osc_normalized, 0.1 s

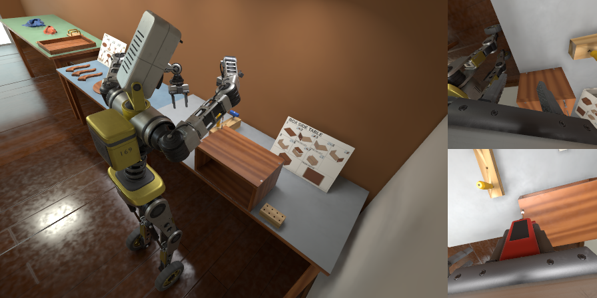R 546 0 1143, 1 1 -100, 6 -100 0, 42. L 417 233 1041, -14 -32 -94, 91 -42 0, 60. Base. Camera -301 -732 1780, 58 48 -66, 70 -71 9

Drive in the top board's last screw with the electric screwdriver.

[0.000, 0.000, 0.000, 0.000, 0.000, 0.000, 0.42, 0.000, 0.000, 0.000, 0.000, 0.000, 0.000, -0.10, 0.000, 0.000, 0.000]
